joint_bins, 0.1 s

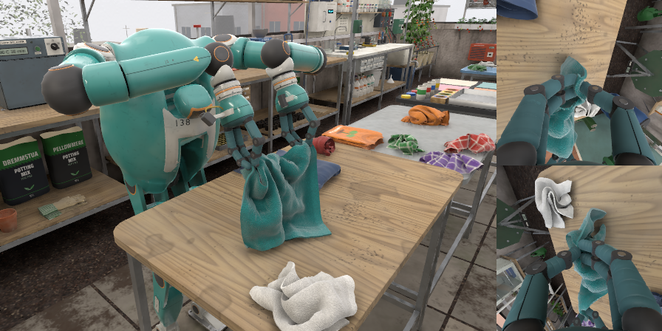R joints 84 53 -60 110 65 -89 -105, 523 -123 1018, 45 1 -89, -89 3 -45, 0, tips 0 -6 142, 12 7 145, -12 6 145. L joints 87 41 -61 103 -117 95 82, 526 65 1014, 44 2 -90, 89 11 44, 1, tips 0 8 143, 12 -10 145, -12 -9 145. Torso joints 482. Base. Camera 1027 -635 1317, -65 65 -39, 71 71 -1

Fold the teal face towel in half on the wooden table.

128 131 129 131 127 128 128 0 128 128 128 128 128 128 128 128 128 129 129 128 131 127 128 128 0 128 128 128 128 128 128 128 128 128 128 128 128 128
